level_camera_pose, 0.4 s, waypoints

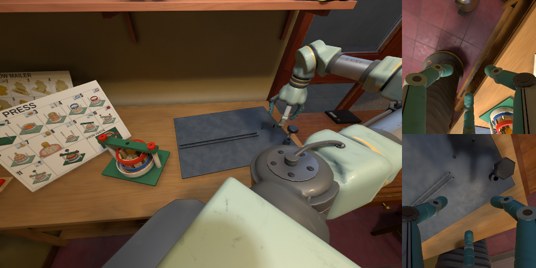R 337 405 486, 0 100 0, 58 0 -82, 80, tips 0 -48 146, 42 24 147, -42 24 147. L -533 368 -9, 0 100 0, -86 0 51, 60, tips 0 38 147, 33 -19 147, -33 -19 146. Base. Head -49 46. Camera 586, 0 72 69, 100 0 0
R584601371500600500558500418080t500500500i500500500m500500500 L367592248500600500414500551060t500500500i500500500m500500500 B500500500 E500500

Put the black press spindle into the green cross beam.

R609609377500600501589500454080t500499500
